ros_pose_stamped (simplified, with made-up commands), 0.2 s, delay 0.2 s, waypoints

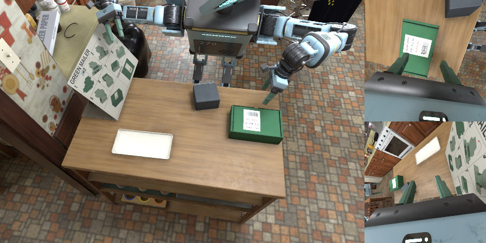R 356 -453 1172, 68 36 -63, 0 -87 -49, 50. L 500 225 1060, 14 -26 -95, -99 1 -15, 80. Base. Camera 1170 -16 1879, -51 -9 -86, -15 99 -2
right_pose: {position: {x: 0.3558, y: -0.4531, z: 1.1724}, orientation: {x: -0.899, y: 0.092, z: -0.355, w: 0.239}}
right_gripper: {position: 0.0497}
left_pose: {position: {x: 0.5000, y: 0.2254, z: 1.0602}, orientation: {x: 0.690, y: -0.708, z: 0.146, w: 0.040}}
left_gripper: {position: 0.0802}
base: {forward: 0.0000, left: 0.0000, turn_left: 0.000}

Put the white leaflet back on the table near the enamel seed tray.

right_pose: {position: {x: 0.3562, y: -0.4533, z: 1.1723}, orientation: {x: -0.899, y: 0.089, z: -0.354, w: 0.240}}
left_pose: {position: {x: 0.4998, y: 0.2252, z: 1.0594}, orientation: {x: 0.690, y: -0.708, z: 0.146, w: 0.040}}
base: {forward: 0.0030, left: -0.0328, turn_left: 0.000}
